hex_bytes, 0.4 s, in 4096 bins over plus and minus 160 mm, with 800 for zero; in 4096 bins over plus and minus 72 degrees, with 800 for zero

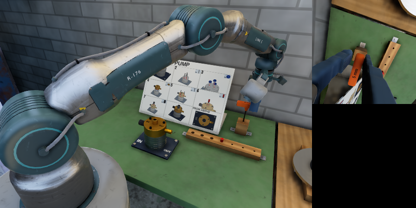R 397 459 710, 0 100 0, -46 0 -89, 30. Base. Camera 601, -1 52 85, 100 2 0

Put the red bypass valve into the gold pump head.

7FA82B6FB800800800AB5800800800
